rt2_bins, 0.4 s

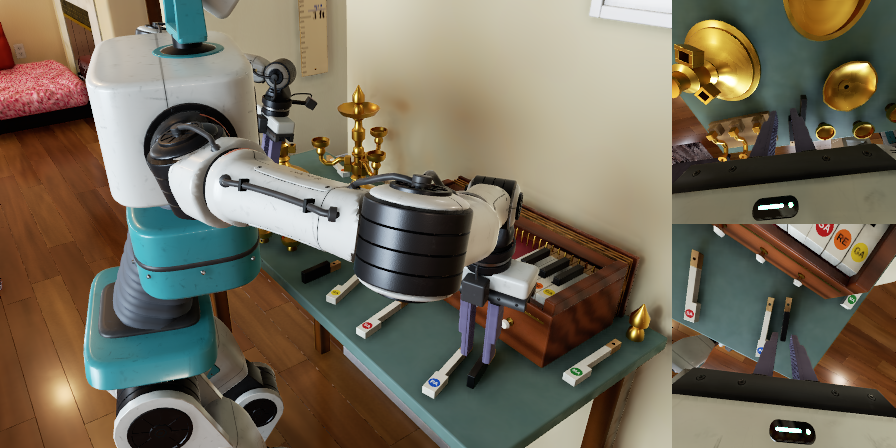R 417 -296 69, 7 6 -100, 63 -77 0, 23. L 237 425 70, -19 3 -98, 20 -98 -7, 24. Base. Camera 27 -876 658, 25 84 -48, 96 -29 -2

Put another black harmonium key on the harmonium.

0 129 129 112 128 128 128 210 128 128 128 128 128 128 208 128 128 128
